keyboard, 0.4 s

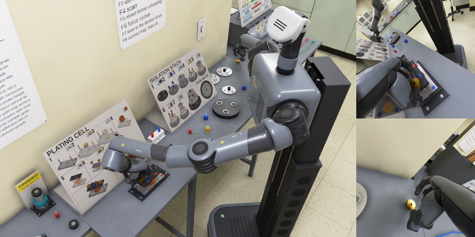R 403 1132 1867, 0 100 0, -33 0 94, 24, tips 17 19 108, 26 74 109, 6 44 75, -13 40 67. L -151 1108 853, 0 100 0, -72 0 -69, 11, tips 17 -27 108, 26 -64 109, 6 -45 64, -14 -43 57. Base. Camera 1167, 0 67 75, 100 0 0

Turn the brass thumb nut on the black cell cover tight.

R> x1 L> r1 q6 z5 thumb 0 7 2 index 0 -6 1 ring 0 2 0
